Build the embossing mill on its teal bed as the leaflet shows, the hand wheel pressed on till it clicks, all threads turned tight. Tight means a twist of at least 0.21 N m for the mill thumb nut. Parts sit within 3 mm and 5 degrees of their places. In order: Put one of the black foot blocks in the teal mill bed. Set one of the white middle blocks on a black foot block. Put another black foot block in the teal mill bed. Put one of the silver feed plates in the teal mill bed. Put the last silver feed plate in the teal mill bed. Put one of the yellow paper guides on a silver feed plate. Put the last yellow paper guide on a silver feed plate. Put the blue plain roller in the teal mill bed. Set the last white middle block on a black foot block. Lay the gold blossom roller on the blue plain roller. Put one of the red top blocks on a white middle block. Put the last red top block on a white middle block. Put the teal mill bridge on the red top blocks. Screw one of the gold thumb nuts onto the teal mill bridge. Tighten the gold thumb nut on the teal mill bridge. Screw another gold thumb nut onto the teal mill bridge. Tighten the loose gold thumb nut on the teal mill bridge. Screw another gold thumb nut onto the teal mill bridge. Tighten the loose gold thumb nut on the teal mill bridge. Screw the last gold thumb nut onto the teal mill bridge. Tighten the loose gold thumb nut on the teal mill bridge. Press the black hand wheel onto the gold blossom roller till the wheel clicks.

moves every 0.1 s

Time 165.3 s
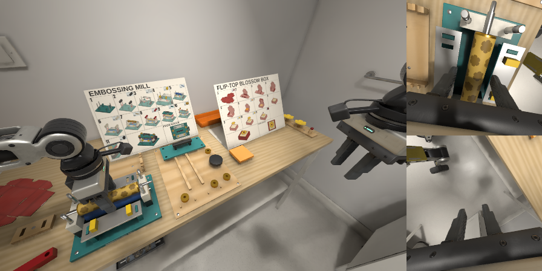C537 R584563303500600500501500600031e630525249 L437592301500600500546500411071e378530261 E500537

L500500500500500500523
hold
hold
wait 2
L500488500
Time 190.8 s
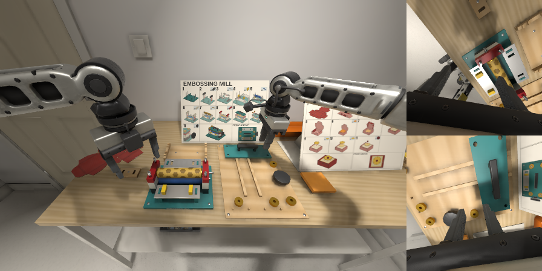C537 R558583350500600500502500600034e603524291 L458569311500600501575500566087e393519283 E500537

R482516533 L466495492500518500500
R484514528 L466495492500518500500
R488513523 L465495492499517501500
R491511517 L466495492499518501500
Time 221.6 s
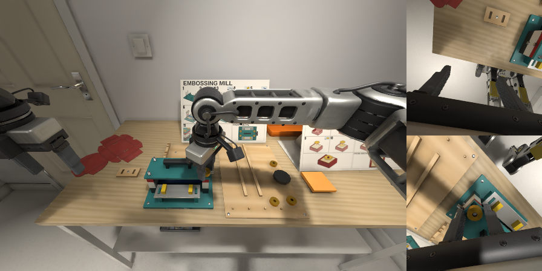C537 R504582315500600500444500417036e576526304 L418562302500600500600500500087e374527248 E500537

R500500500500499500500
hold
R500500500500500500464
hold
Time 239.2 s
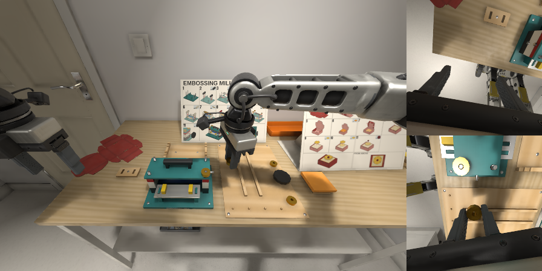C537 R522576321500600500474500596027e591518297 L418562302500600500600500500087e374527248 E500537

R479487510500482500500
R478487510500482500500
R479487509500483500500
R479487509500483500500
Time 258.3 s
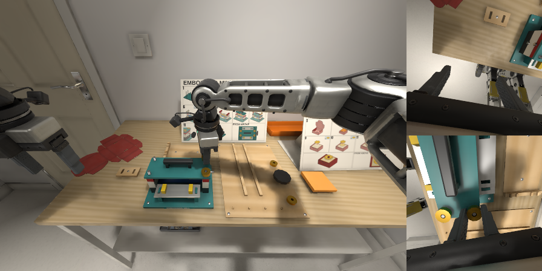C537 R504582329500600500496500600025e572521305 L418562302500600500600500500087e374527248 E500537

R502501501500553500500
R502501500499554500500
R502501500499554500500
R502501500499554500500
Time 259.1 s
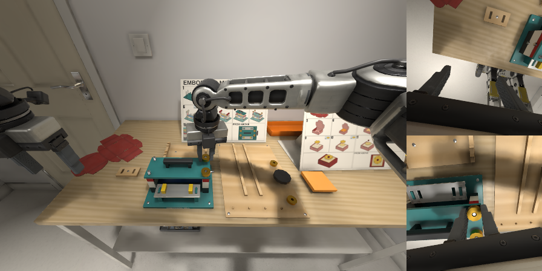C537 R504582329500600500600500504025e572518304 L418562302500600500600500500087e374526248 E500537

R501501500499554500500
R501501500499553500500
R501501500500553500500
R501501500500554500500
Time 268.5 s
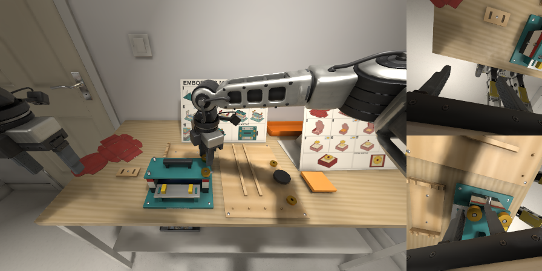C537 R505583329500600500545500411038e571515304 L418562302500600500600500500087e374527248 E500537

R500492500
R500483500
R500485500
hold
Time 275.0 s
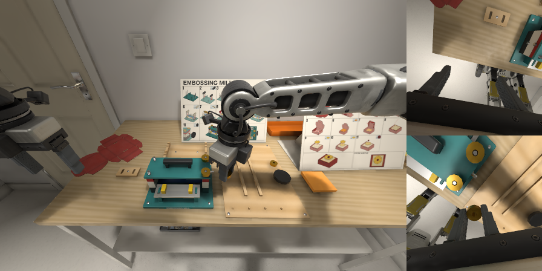C537 R516577311501600500560500580026e589514298 L418562302500600500600500500087e374526248 E500537

R461490503500482501500
R461490503500482501500
R461491503500482500500
R461491504501482500500
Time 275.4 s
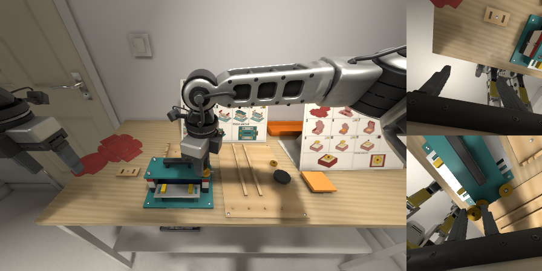C537 R499573312501600500536500593026e572513303 L418562302500600500600500500087e374526248 E500537

R461491504501482501500
R461491503500481501500
R461492503500481500500
R461493503500482500500
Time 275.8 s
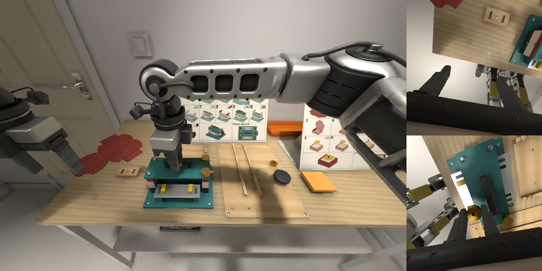C537 R482570314501600500509500600026e556513305 L418562302500600500600500500087e374526248 E500537

R461493503500482500500
R462494503501482501500
R465495503501483501500
R469497503500485500500
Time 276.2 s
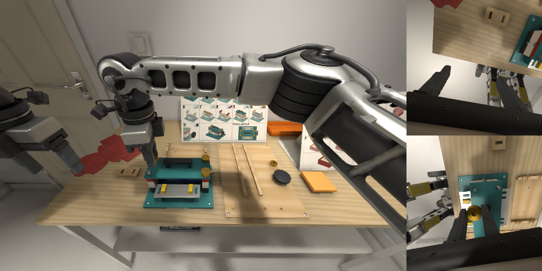C537 R467567315500600500483500599026e539514303 L418562302500600500600500500087e374526248 E500537

R478502502500490500500
R487507501501494500500
R494508501
R498505500
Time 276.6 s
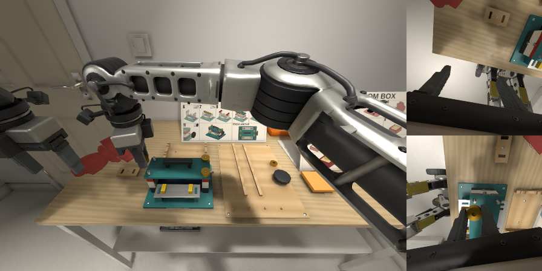C537 R461570315501600500475500597026e532516301 L418562302500600500600500500087e374526248 E500537

R500503500
hold
hold
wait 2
R500507500
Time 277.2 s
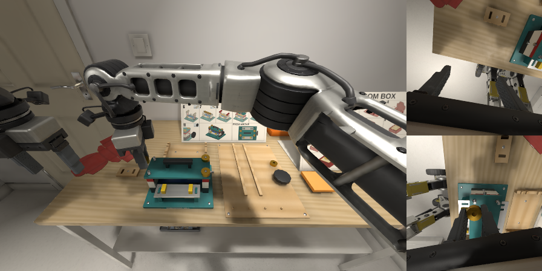C537 R462570315500600500475500597026e532516301 L418562302500600500600500500087e374527248 E500537

R500515501
R501517501
R500515500
R500510500500500501500
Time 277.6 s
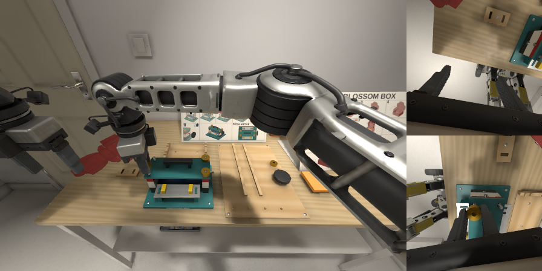C537 R462577316500600500475500597026e532519301 L418562302500600500600500500087e374527248 E500537

R500505500
R500502501
R500501500
hold
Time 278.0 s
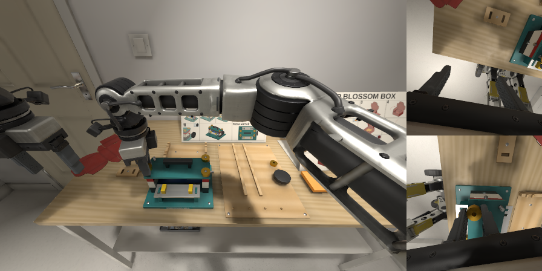C537 R462578316500600500475500597026e532520302 L418562302500600500600500500087e374527248 E500537

hold
hold
R500501501
R500502501
R500503500
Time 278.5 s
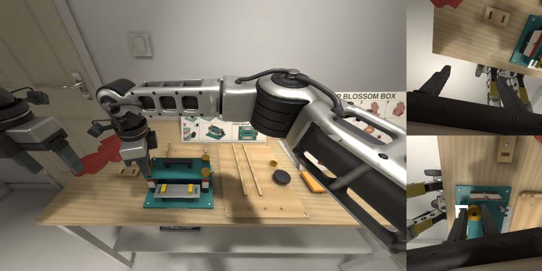C537 R462579316500600500475500597026e533521302 L418562302500600500600500500087e374527248 E500537

R500504500
R500505500
R500505500
R500505500
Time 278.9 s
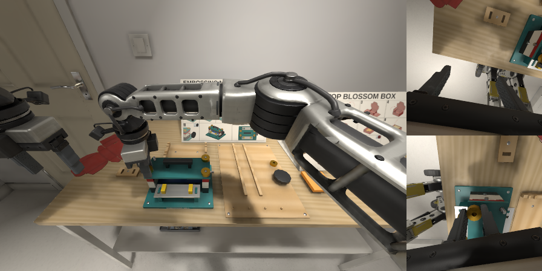C537 R462581316500600500475500597026e533522302 L418562302500600500600500500087e374527248 E500537

R500505500
hold
hold
R500501500500522500500
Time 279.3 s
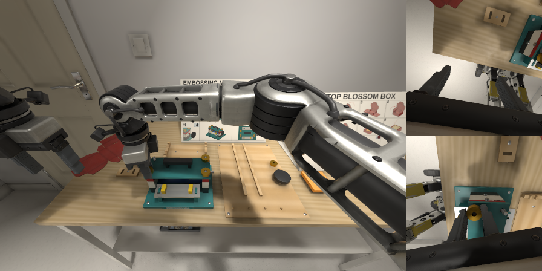C537 R462582316500600500479500598026e532522302 L418562302500600500600500500087e374527248 E500537

R500501501500544500500
R500501501500553500500
R500501501500554500500e500492498
R500501501500555500500
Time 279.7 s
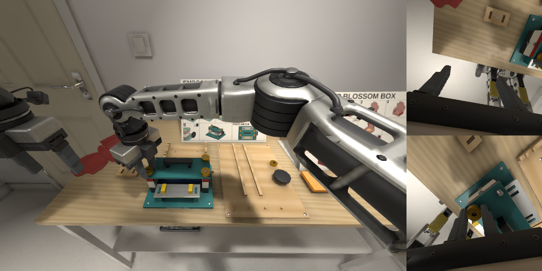C537 R462581316500600500554500584025e532520302 L418562302500600500600500500087e374526249 E500537

R501501501500555500500
R501501501500555500500
R501501501499554500500
R501501501499554500500
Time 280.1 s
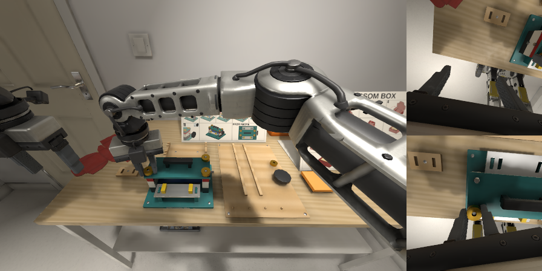C537 R462581316500600500598500520025e532517301 L418562302500600500600500500087e374526249 E500537

R501501501500554500500
R501501501500555500500
R501501501500555500500
R501501501500554500500
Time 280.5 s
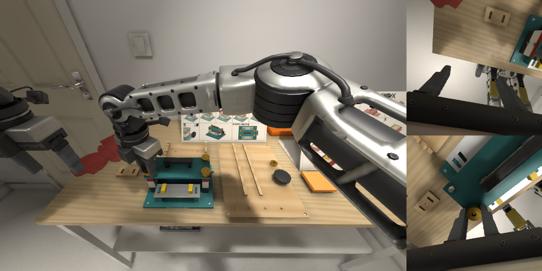C537 R462581316500600500582500443025e531515300 L418562302500600500600500500087e374526249 E500537

R501501501500554500500
R502501501500555500500
R502501500500551500500
R502501500500532500500
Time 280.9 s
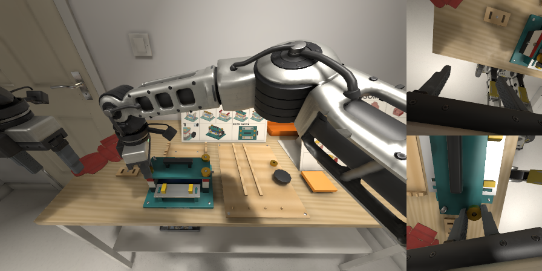C537 R462581316500600500521500402025e531512299 L418562302500600500600500500087e374526249 E500537

hold
hold
hold
R500500500500500500500
hold
hold
hold
R500500500500500500500
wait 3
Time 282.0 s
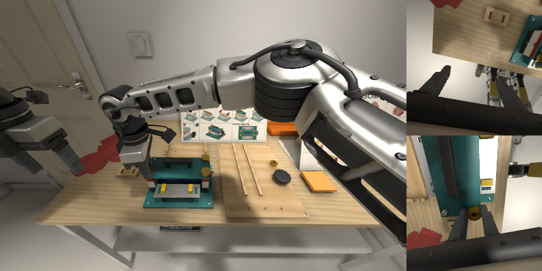C537 R462581316500600500517500401025e530512299 L418562302500600500600500500087e374526248 E500537

R500500500500500500511
hold
hold
hold
R500500500500495500500
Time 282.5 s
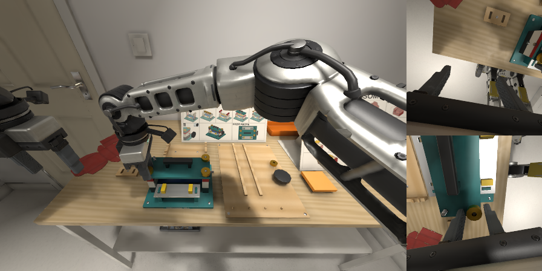C537 R462582316500600500517500401036e530512299 L418562302500600500600500500087e374526248 E500537

R501500500500476500500
R501501501500457500500
R501501501500448500500
R501500500500447500500
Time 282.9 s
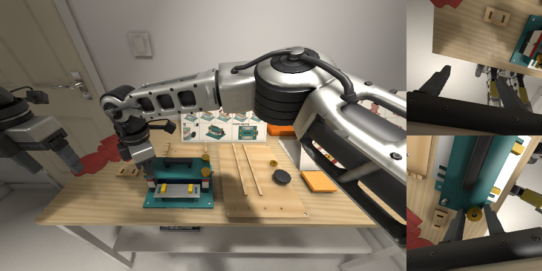C537 R462582316500600500564500424036e531514300 L418562302500600500600500500087e374526248 E500537

R500500500500447500500
R500500500501447500500
R500500500501448500500
R500500500500448500500
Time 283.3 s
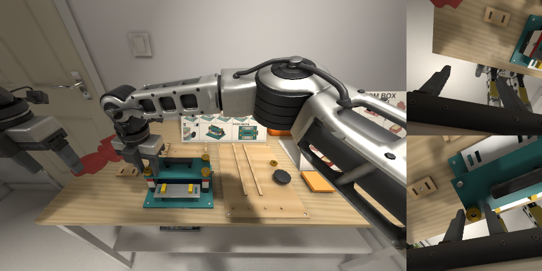C537 R462582316500600500600500491036e532517301 L418562302500600500600500500087e374526248 E500537

R500500500500447500500
R499500500500447500500
R499500500500447500500
R500500500500447500500
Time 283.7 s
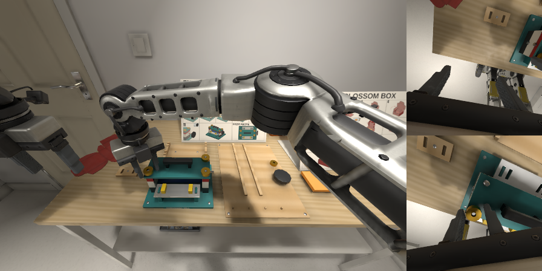C537 R462582316500600500577500564036e532519301 L418562302500600500600500500087e374526249 E500537

R500500500500447500500
R500500500501447500500
R500500499500447500500
R500500500500448500500
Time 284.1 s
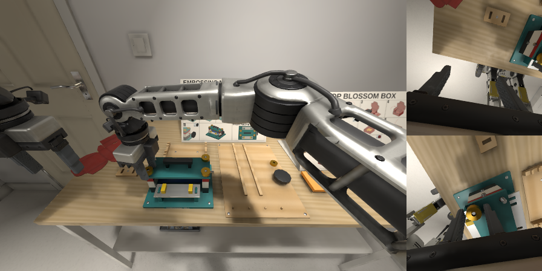C537 R462582316500600500508500600036e532521302 L418562302500600500600500500087e374526249 E500537

R500500500500448500500
R500500500500447500500
R500500500500447500500
R500500500500447500500
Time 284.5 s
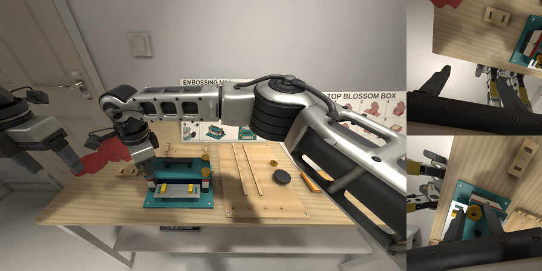C537 R462582316500600500436500577036e532523302 L418562302500600500600500500087e374526249 E500537

R500500500500447500500
R500500500500447500500
R500500500500448500500
R500500500500448500500
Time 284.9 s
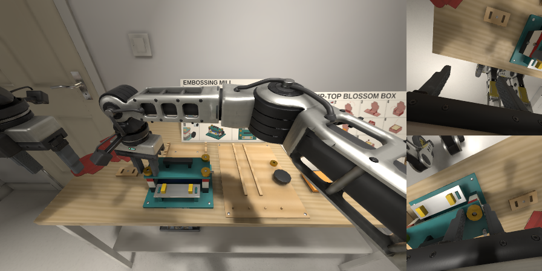C537 R462581316500600500400500509036e533524302 L418562302500600500600500500087e374526248 E500537

R500500500500447500500
R500500500500447500500
R500500500500447500500
R500500500500452500500
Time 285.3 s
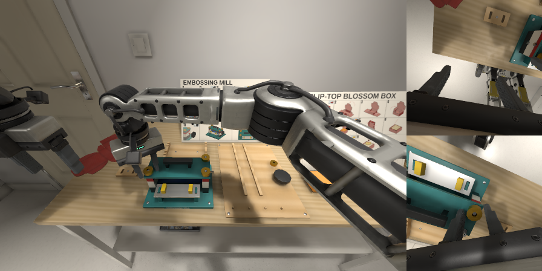C537 R462581316500600500423500436036e533525302 L418562302500600500600500500087e374526248 E500537

R500500500500471500500
hold
hold
R500500500500500500464
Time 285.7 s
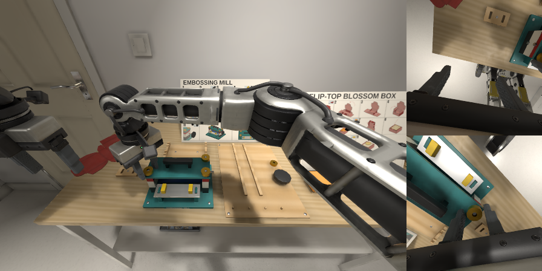C537 R462581316500600500442500418036e533526302 L418562302500600500600500500087e374526248 E500537

hold
hold
hold
hold
R500500501500514500500
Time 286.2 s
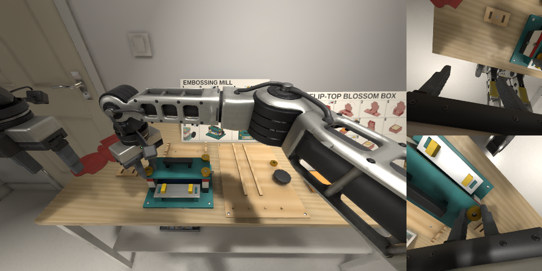C537 R462581316500600500443500418025e533526302 L418562302500600500600500500087e374526249 E500537

R500500501500535500500
R500500501500549500500
R501500501500553500500
R501500501500553500500
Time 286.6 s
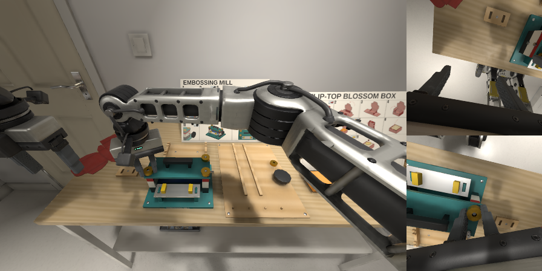C537 R462582316500600500405500467025e533525302 L418562302500600500600500500087e374526249 E500537

R501500501500553500500
R501500501500553500500
R501500501500553500500
R501500501500554500500
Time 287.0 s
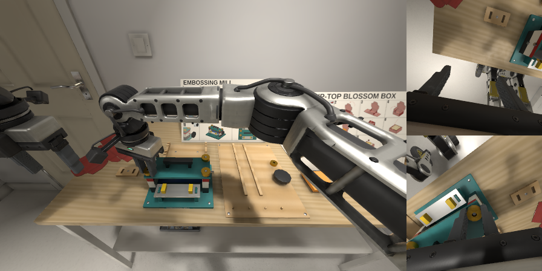C537 R462582316500600500410500543025e533524302 L418562302500600500600500500087e374526249 E500537

R501500501500554500500
R501500501500553500500
R501500501500553500500
R501500501500553500500
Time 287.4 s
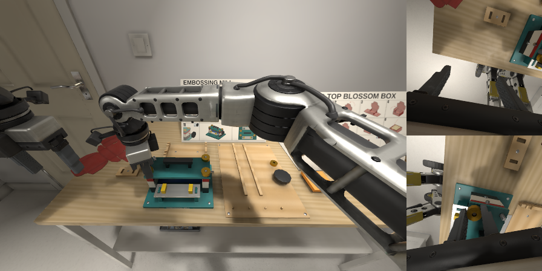C537 R462582316500600500467500594025e532523302 L418562302500600500600500500087e374526249 E500537

R501500501500553500500e500493499
R501500500500553500500
R501500500500554500500
R501500500500554500500
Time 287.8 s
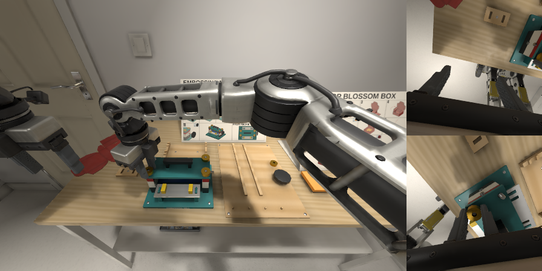C537 R462582316500600500544500590025e532520302 L418562302500600500600500500087e374526248 E500537

R501500500500553500500
R501500500499553500500
R501500500499553500500
R501500500500553500500
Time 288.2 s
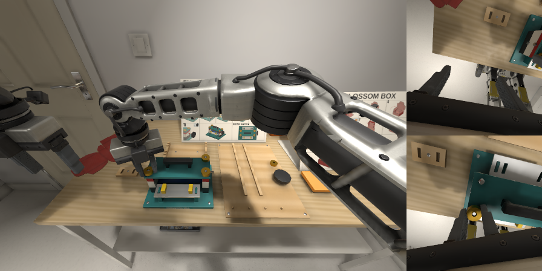C537 R462582316500600500595500533025e532518301 L418562302500600500600500500087e374526248 E500537

R501500500500553500500
R501500500500553500500
R501500500500553500500
R501500500499553500500
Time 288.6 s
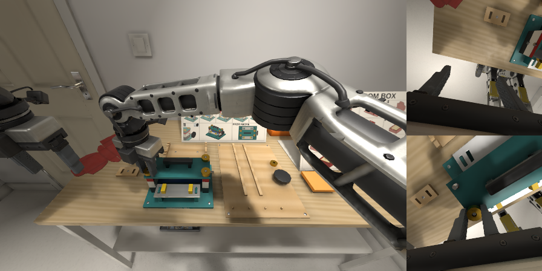C537 R462582316500600500590500456025e531516300 L418562302500600500600500500087e374526248 E500537

R501500500499553500500
R500500500500553500500
R500500500500553500500
R500500500500539500500
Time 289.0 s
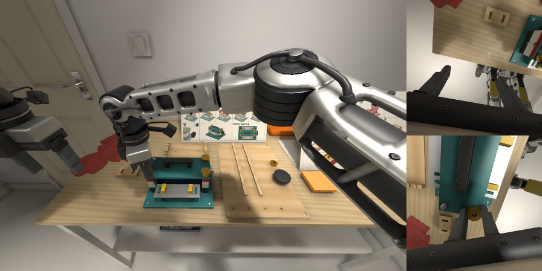C537 R462582316500600500532500405025e531514300 L418562302500600500600500500087e374526249 E500537

R500500500500518500500
hold
hold
R500500500500500500511
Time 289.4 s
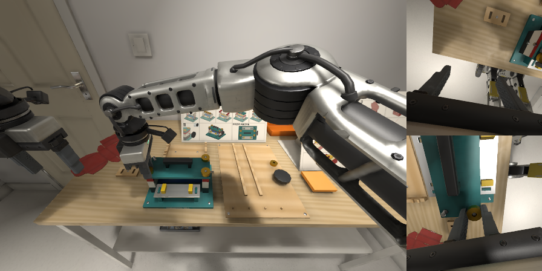C537 R462582316500600500517500401025e531513299 L418562302500600500600500500087e374526248 E500537

hold
hold
hold
R500500500500495500500
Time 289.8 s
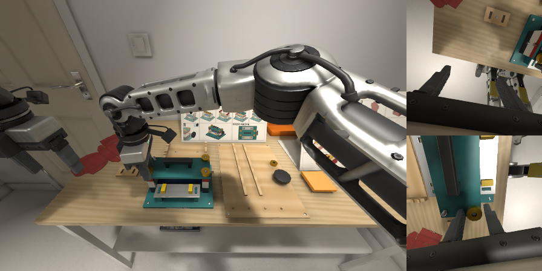C537 R462582316500600500517500402036e531513299 L418562302500600500600500500087e374526248 E500537

R500500500500476500500
R500500500500457500500
R500500500500449500500
R500500500500447500500
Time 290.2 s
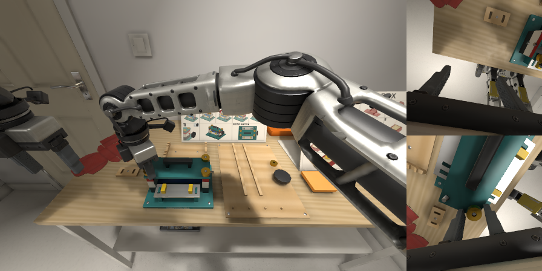C537 R462582316500600500571500430036e531515300 L418562302500600500600500500087e374526248 E500537

R500500500500447500500
R500500501501447500500
R500500500500447500500
R500500500500447500500
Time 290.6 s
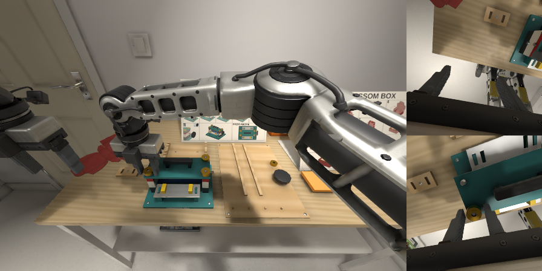C537 R462582316500600500600500501036e532518301 L418562302500600500600500500087e374526248 E500537

R500500500500448500500
R500500500500447500500
R500501500500447500500
R500500500500447500500
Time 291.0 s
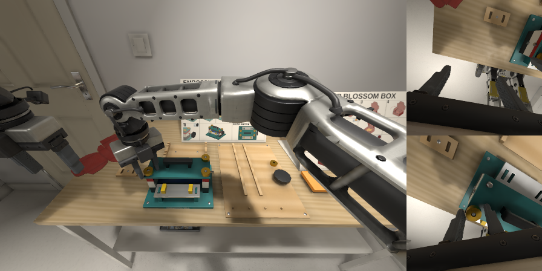C537 R462582316500600500570500572036e532520301 L418562302500600500600500500087e374526248 E500537

R500500500500447500500
R500500500500447500500
R500500500500448501500
R500500500500448501500
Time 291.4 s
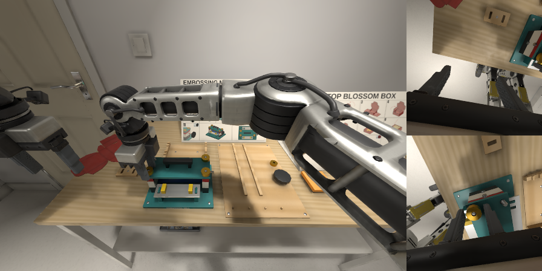C537 R462582316500600500499500600036e532522302 L418562302500600500600500500087e374526248 E500537

R500500500500447500500
R500500500500447500500
R500500500500447500500
R500500500500447500500
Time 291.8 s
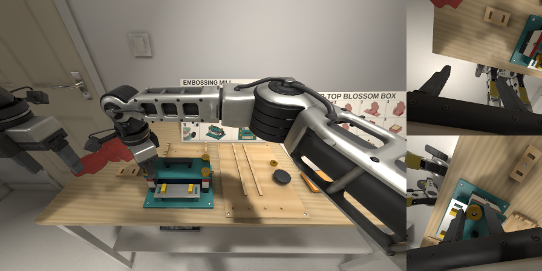C537 R462582316500600500428500570036e533523302 L418562302500600500600500500087e374526248 E500537

R500500500500447500500
R500500500501447500500
R500500500500448500500
R500500500500448500500
